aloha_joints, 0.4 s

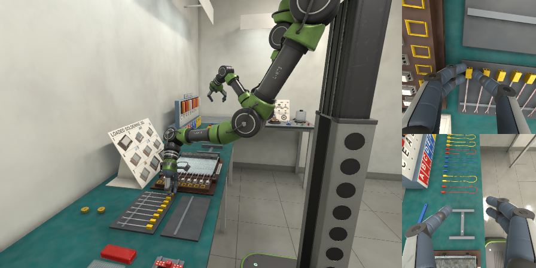R joints 35 9 128 0 -87 126, 446 -562 370, -1 -63 -78, -100 -7 7, 62, tips 0 -40 146, 12 39 146, -12 39 147. L joints -18 20 59 -37 -94 -69, 550 137 27, -1 0 -100, -2 100 0, 9, tips 0 13 146, 12 -13 147, -12 -13 147. Torso joints 749. Base. Camera 258 905 481, 20 -95 -24, -98 -20 0
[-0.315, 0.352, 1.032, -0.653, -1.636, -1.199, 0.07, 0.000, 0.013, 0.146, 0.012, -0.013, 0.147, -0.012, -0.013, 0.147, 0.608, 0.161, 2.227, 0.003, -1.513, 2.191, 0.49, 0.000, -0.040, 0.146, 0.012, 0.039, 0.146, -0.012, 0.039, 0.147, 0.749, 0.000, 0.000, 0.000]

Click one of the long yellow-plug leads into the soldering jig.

[-0.310, 0.335, 1.092, -0.656, -1.667, -1.229, 0.00, 0.000, 0.003, 0.140, 0.012, -0.003, 0.144, -0.012, -0.006, 0.144, 0.608, 0.161, 2.227, 0.003, -1.513, 2.191, 0.49, 0.000, -0.040, 0.145, 0.012, 0.039, 0.146, -0.012, 0.039, 0.147, 0.749, 0.000, 0.000, 0.000]
